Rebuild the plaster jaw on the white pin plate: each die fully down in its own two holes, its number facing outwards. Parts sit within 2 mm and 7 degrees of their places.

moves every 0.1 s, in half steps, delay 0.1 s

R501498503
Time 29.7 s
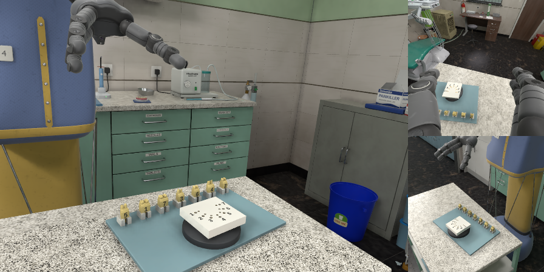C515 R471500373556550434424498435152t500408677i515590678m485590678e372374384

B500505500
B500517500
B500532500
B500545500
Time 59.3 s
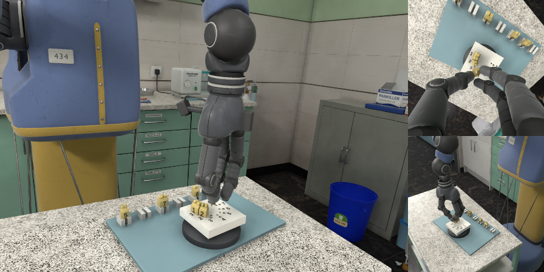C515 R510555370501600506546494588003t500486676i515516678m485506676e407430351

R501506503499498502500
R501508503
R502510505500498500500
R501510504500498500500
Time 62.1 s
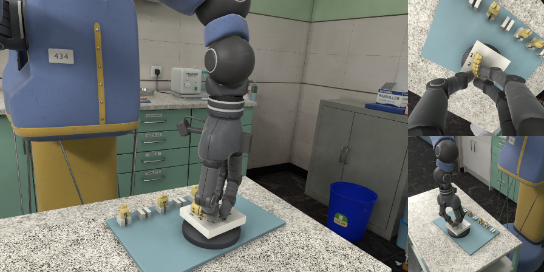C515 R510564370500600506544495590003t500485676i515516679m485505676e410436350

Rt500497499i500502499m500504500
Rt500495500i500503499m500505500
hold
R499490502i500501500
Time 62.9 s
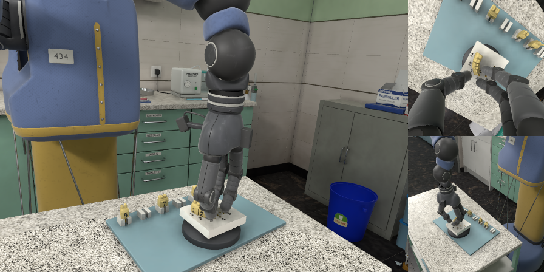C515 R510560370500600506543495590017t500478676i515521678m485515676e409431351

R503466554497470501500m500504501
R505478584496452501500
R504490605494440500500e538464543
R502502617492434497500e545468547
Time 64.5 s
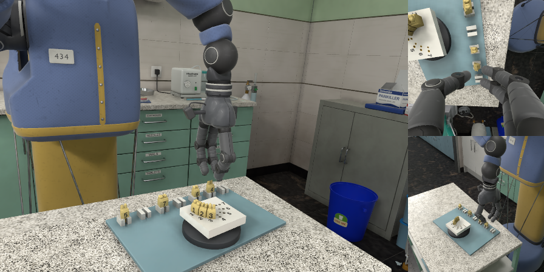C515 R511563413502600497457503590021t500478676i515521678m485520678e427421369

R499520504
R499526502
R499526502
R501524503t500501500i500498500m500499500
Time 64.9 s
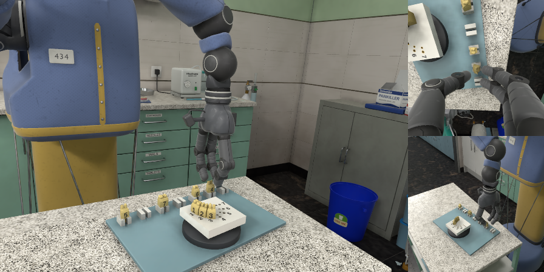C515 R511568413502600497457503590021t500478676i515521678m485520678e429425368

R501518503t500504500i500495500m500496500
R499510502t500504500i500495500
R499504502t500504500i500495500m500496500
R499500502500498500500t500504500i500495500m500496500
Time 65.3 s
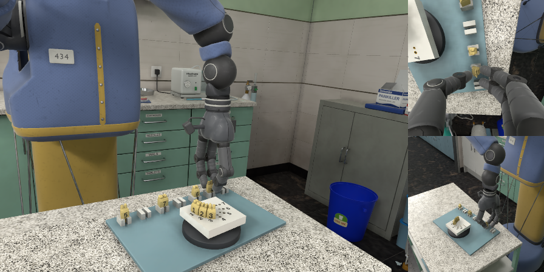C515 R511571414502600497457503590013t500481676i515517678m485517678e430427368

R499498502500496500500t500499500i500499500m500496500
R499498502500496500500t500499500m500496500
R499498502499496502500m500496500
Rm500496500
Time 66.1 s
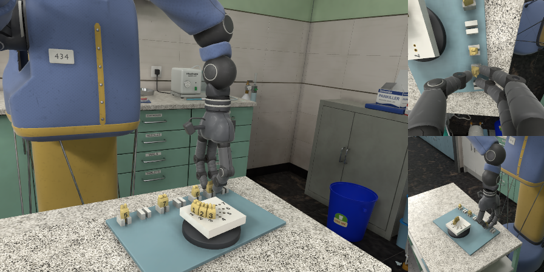C515 R511571414502600497454504589009t500481677i515516678m485510678e430427369

Rt500509497i500493498m500495498
R499492502t500507498e497494501
R499480502i500491497e494486504
R501464498i500490496m500498499e487478502
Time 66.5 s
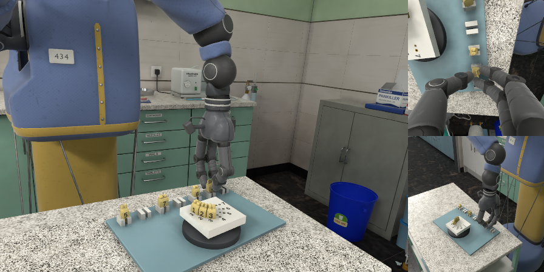C515 R511571414502600497454504589004t500485675i515516679m485506676e430426369

R501450492e479474499
R502442463501504503500m500499500e469472492
R507442430503508503500e459474484
R509452399503512503500e456486474
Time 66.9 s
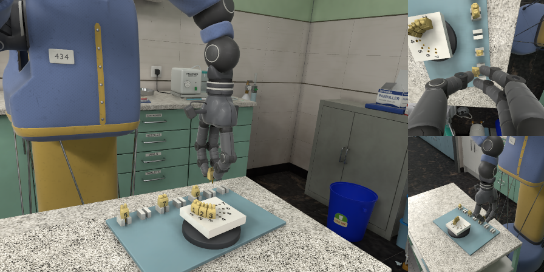C515 R512559405501600498456502590003t500485676i515516678m485504676e423419368

R508464382503514503500e461498472
R509480381503516503500e471508473
R510494389503514503500e482516477
R507502418501510503500e493518485
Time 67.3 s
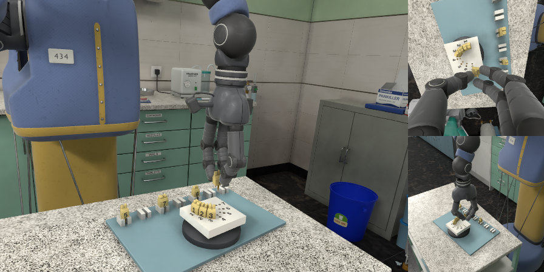C515 R514554380499600501466498594003t500485676i515516678m485504676e416419362

R503504453500506500500e499514491
R502502482
hold
hold
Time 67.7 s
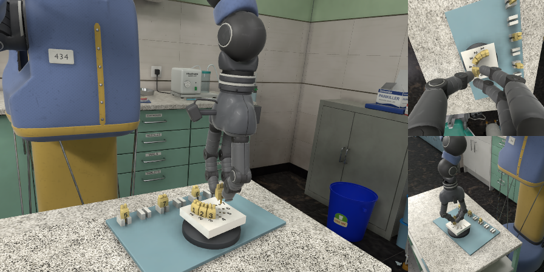C515 R514555373499600502469498595003t500485676i515516678m485504676e415421361

hold
R502500501499500502500
R502504501501502504500
R503508503
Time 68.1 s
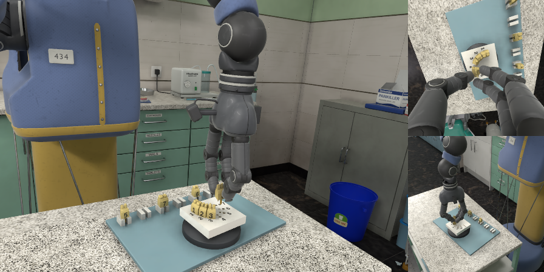C515 R514555373498600502469498595003t500485676i515516678m485504676e416421361

R503510503501500503500
R501510503501500503500
R499510502
R499510502
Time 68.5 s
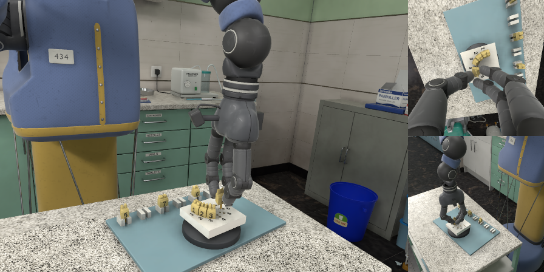C515 R514558373496600503469496595003t500485676i515516678m485504676e418423361

R501508503
R501508503
R501508503
R499506502
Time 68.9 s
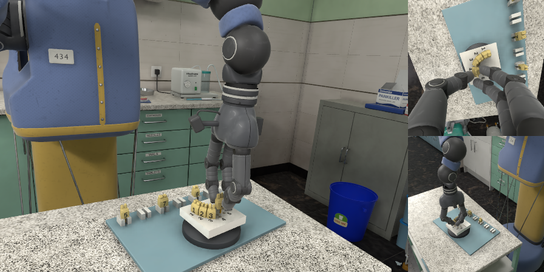C515 R514560373496600503469496595003t500485676i515516678m485504676e419424361

R499504502
R501504503
R501504503
R501504503
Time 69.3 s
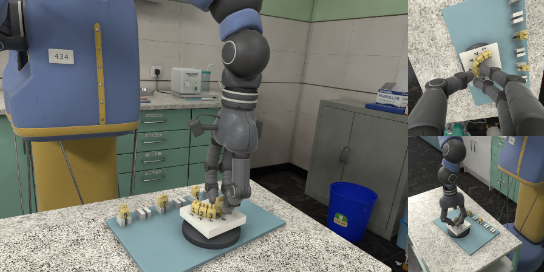C515 R514562373496600503469496595003t500485676i515516678m485504676e419425361

R501502503
R501504504
R499506504
R499506502
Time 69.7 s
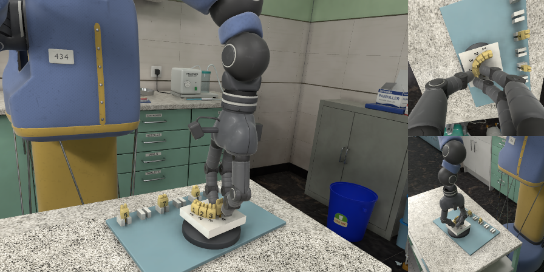C515 R514563373496600503469496595003t500485676i515516678m485504676e419426360

R501504503
R501504503i500489496
hold
R499500502
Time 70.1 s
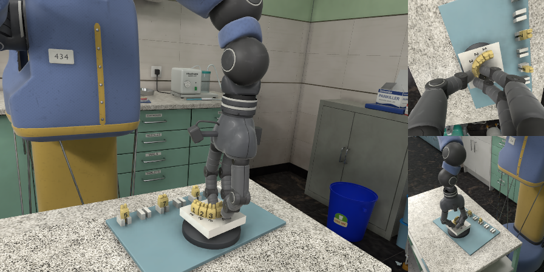C515 R514564373496600503469496595003t500485676i515516678m485504676e420427360

hold
hold
Rt500504499i500490497
R501498503500498500500t500502500i500496499
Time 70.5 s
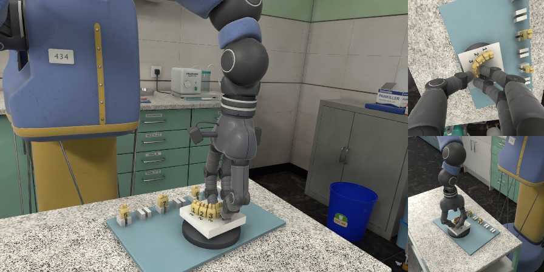C515 R514565373496600503469496595003t500485676i515516678m485504676e420427360

Rt500499500i500501500
Rt500498500i500502500m500502500
Rt500497499i500503499m500504500
Rt500496500i500503499m500505500
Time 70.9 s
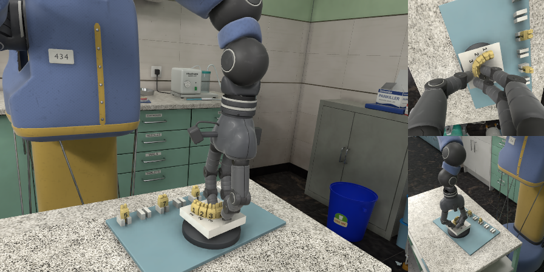C515 R514564373496600503469496595007t500483676i515518679m485506676e420427360

hold
R501490503i500501500
R501480503t500497500i500501500m500503500
R497466503t500498500m500509501
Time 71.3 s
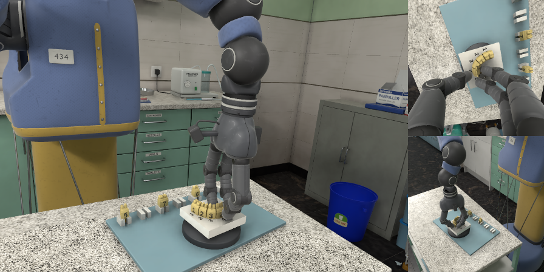C515 R514563373496600503469496595013t500479676i515520678m485510676e419426360

R492458504t500499501m500510502
R472458507498498499500m500508502e474468502
R445466513498494499500e453464490
R415478515497492497500m500502501e428468476
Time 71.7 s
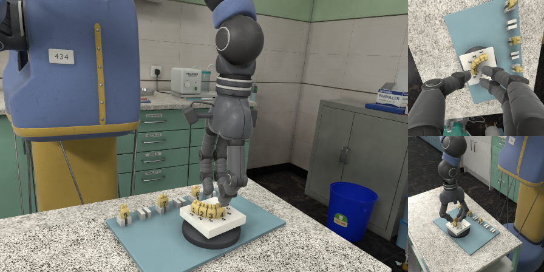C515 R508555374497600502467497594019t500478677i515521678m485519678e412419360

R390490518497492497500t500499500e410474467
R377502521497492497500m500501500e405482463
R376512523497492497500m500501500e407490464
R387524521497492497500e418500468
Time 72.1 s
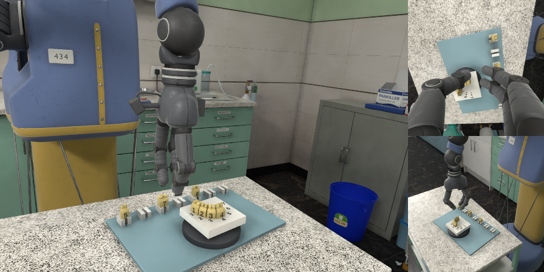C515 R483555378501600498461502592021t500478677i515521678m485520678e392414353

R402534520499492497500e434510471
R432532515
R463526509500498500500
R487516506499498502500
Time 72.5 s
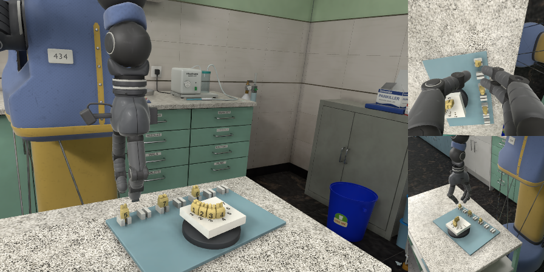C515 R468561380503600497458503591021t500477677i515521678m485521678e382415349

R497504503
hold
hold
R499504502
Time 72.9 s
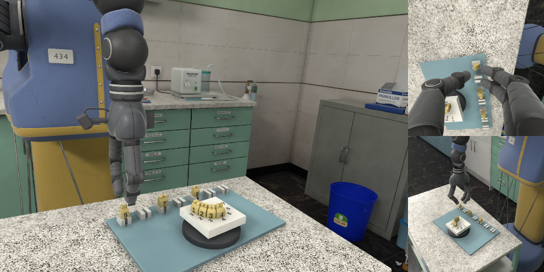C515 R467563380502600497457503590021t500477677i515521678m485521678e382416348

R502512501
R502522501
R501526503
R501526503
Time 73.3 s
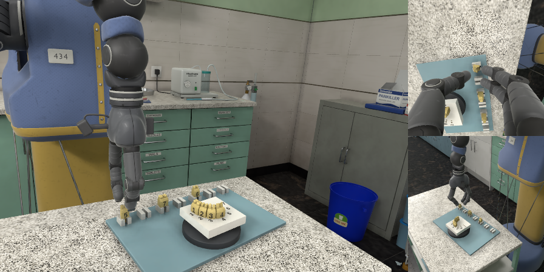C515 R467566380502600497457503590021t500477677i515521678m485521678e383418347

R501522503t500504500i500496500m500496500
R501514504t500505500i500495500m500495500
R501508504t500505500i500495500m500495500
Rt500505500i500495500m500495500
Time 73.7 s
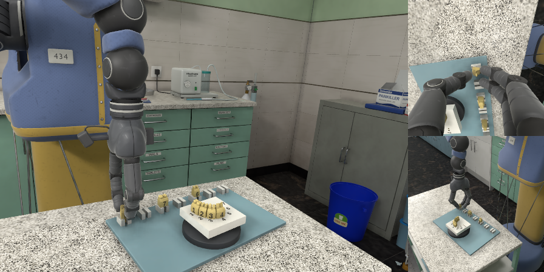C515 R467571380502600497457503590014t500481677i515517678m485517678e385422346

R501500503500498500500t500502500i500495500m500495500
R501498503500496500500t500499500i500501500m500495500
R499498502500496500500t500499500i500501500m500495500e499498502
R499498502500496500500m500495500
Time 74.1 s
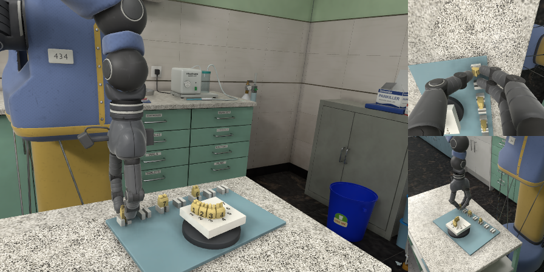C515 R467571380502600497455503589010t500482677i515517679m485511678e385422346

R501498503500496500500t500503499i500497499m500499499
Rt500506498i500494498m500498499
Rt500509497i500492498m500497498
Rt500509496i500492497m500496498
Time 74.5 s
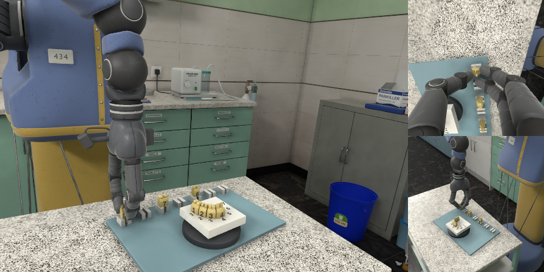C515 R467571380502600498454503589005t500484676i515516678m485508677e385421346

Rt500508497i500491497m500496498
hold
R501488503
R501476503i500490496
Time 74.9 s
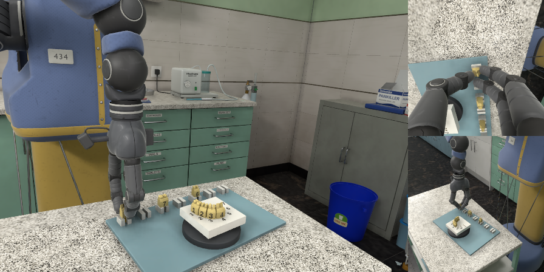C515 R467571380502600498454503589002t500486676i515516679m485504675e385421346

R506458502500498500500
R516446501500496500500
R543442498499488502500e512468521
R570446492501478503500e538472530
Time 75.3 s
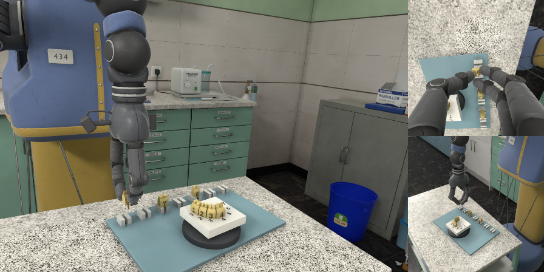C515 R471561379502600498450503586002t500486676i515516679m485504675e384415349

R601456488502468505500e568482536
R620470484502464505500e590494541
R628484482502462505500e605504546
R628492484502460505500e608512549
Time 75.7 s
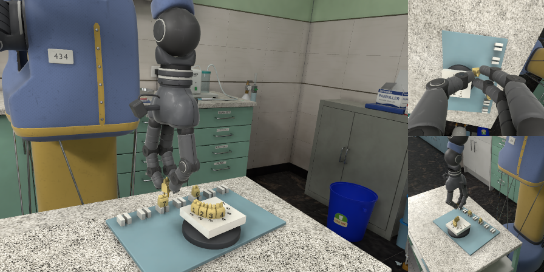C515 R492554376499600500432499574002t500486676i515516679m485504675e397412356

R615498486501464503500e602518549
R597502489499470502500
R564504492498480499500
R535504497498488499500
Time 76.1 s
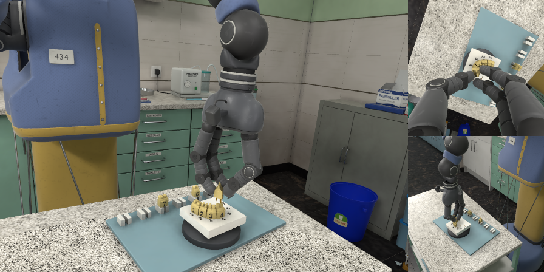C515 R515554373495600501416495554002t500486676i515516679m485504675e418414367

R511502498
hold
hold
hold
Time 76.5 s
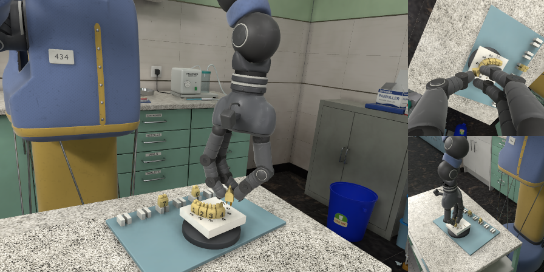C515 R517555373495600500414496552002t500486676i515516679m485504675e422416369

R501496504
R500494506
R496492511
R493492515
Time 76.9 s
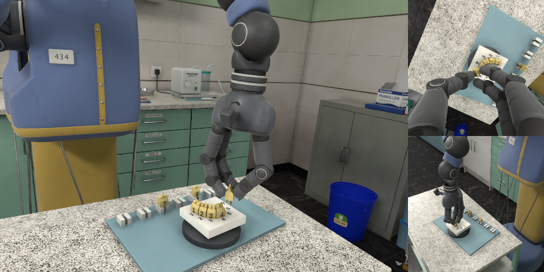C515 R517554374496600500415496552002t500486676i515516679m485504675e422415369

R492496516501500503500
R494502519
R496504518501502503500
R497502514
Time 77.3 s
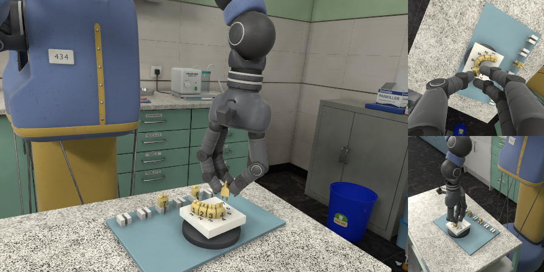C515 R516555377494600501415495552002t500486676i515516679m485504675e422415370

R497500508t500506498i500489496
hold
hold
R501498503
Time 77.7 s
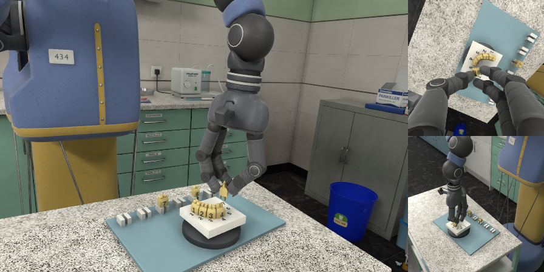C515 R515555377494600501415494552002t500486676i515516679m485504675e422415369

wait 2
R501500504
R501504504
R501506503501498498500
R499508502
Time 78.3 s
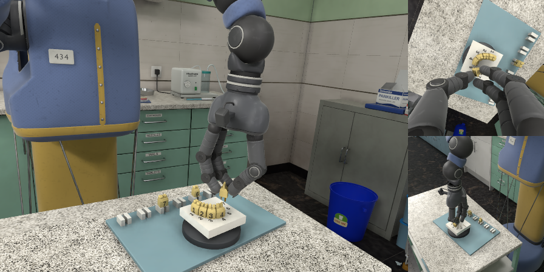C515 R515556378494600501415494552002t500486676i515516679m485504675e422416369

R499508502
R499508502
R501508503
R501510503
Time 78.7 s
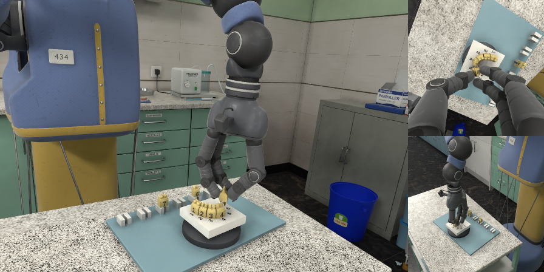C515 R515558377495600502415495552002t500486676i515516679m485504675e422417368

R499510502
R499508502
R499506502
R501506504
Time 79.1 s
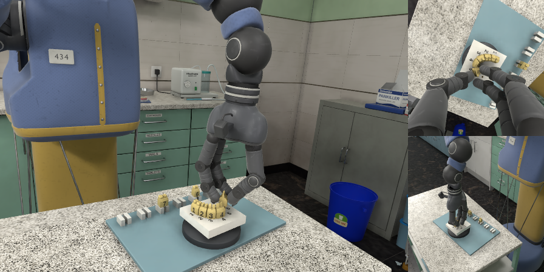C515 R515560377495600502415495552002t500486676i515516679m485504675e423419368

R501504504
R499504502
R499502502
R499504502
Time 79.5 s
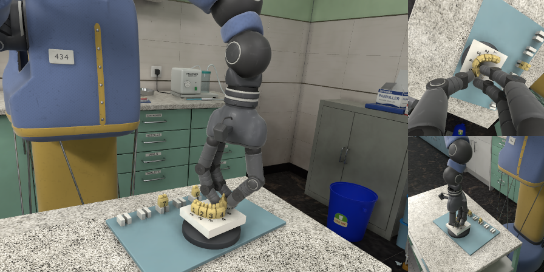C515 R515562377495600502415495552002t500486676i515516679m485504675e423420367

R501504503
R501506503
R501506503
R499504502
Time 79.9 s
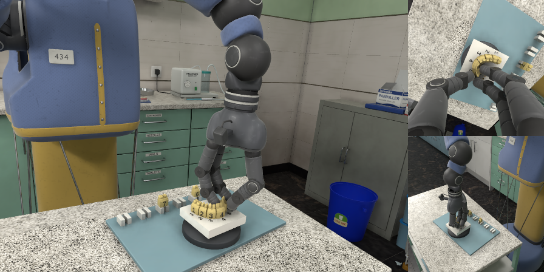C515 R515563377495600502415495552002t500485676i515516679m485504675e424421367

R499504502
hold
R501502503
Rt500505498i500488495
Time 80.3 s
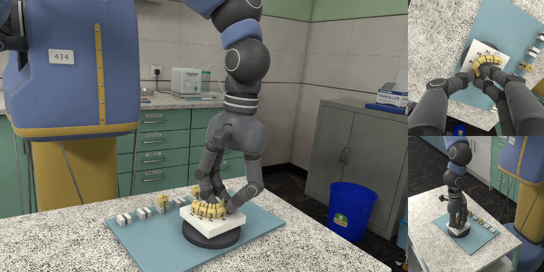C515 R515564377495600501415495552002t500486676i515516679m485504675e424421367

hold
hold
hold
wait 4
R499498502500498500500t500503499i500492497
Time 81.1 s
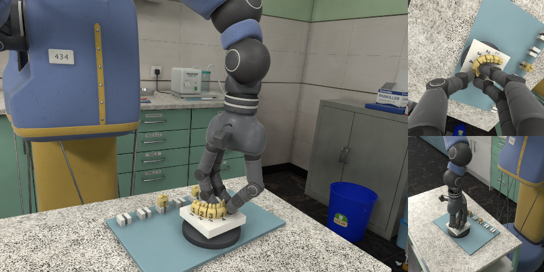C515 R515564377495600501415495552002t500485676i515516678m485504675e424422367

Rt500501500i500498500
R501498503500498500500t500499500i500501500m500501500
Rt500498500i500502500m500503500
Rt500496500i500503499m500504500
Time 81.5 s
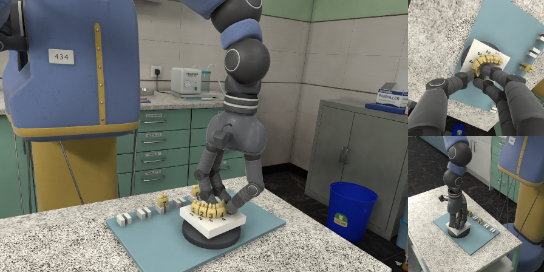C515 R515564377495600502414495550005t500484676i515518679m485505675e424421367

Rt500496500i500503499m500504500
Rt500496500
R499490502i500499500
R499480502t500496500i500501500m500505501
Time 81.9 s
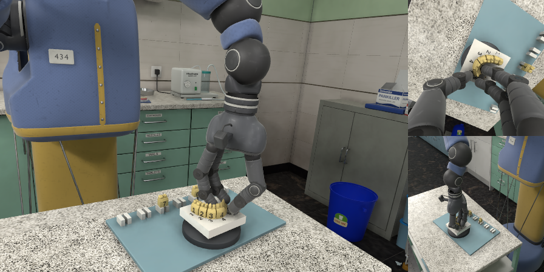C515 R515564377495600502414495550012t500480676i515520678m485509675e424421367

R498466506500502500500t500498500m500509502
R497456509499504497500i500501500m500510502
R488458530499516497500
R476468557499532496500m500504501
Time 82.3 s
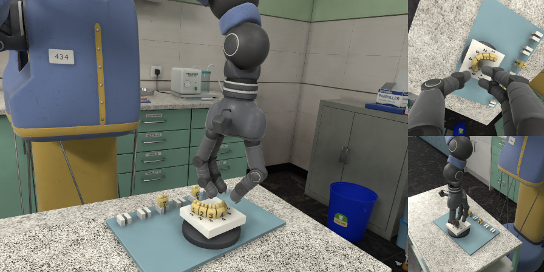C515 R514556380496600501417496555019t500478676i515521678m485518677e420417367

R464488581498544495500e475502481
R458508593496554494500m500502501e484512480
R459524596496554494500e498524482
R463532589498548495500e509532486
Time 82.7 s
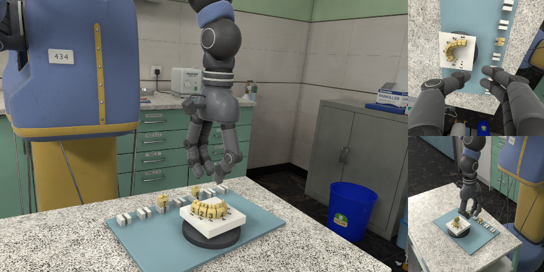C515 R506557398501600499442502581020t500478676i515521678m485520678e416418363

R474532563499534497500
R486524535498520499500
R495514515
R500504506500502500500
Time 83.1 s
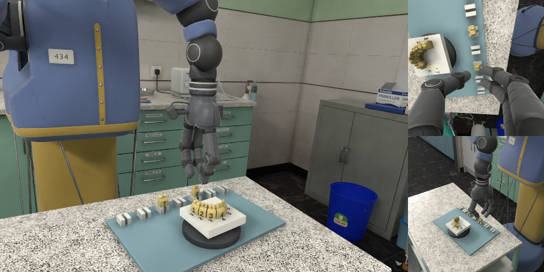C515 R502563407502600497457504590021t500478676i515521678m485521678e418422362

R501498503
hold
hold
R499504502
R499510502
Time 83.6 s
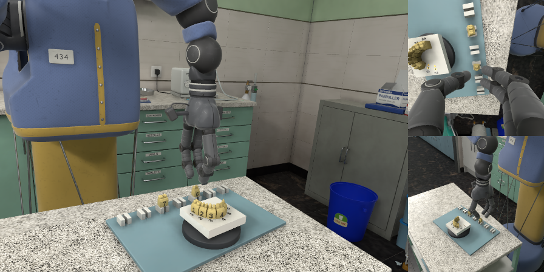C515 R502563407503600497457504590021t500478676i515521678m485521678e418422362

R501520503
R501526503500502500500
R501528504
R501524504t500502500i500498500m500497500
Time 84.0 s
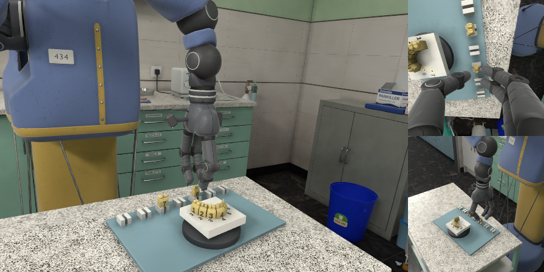C515 R502568407502600497458504591021t500478676i515521678m485521678e420426361

R501516503t500504500i500495500m500495500
R499510502m500495500
R499504502500498500500t500504500i500495500m500495500
Rt500504500i500495500m500495500
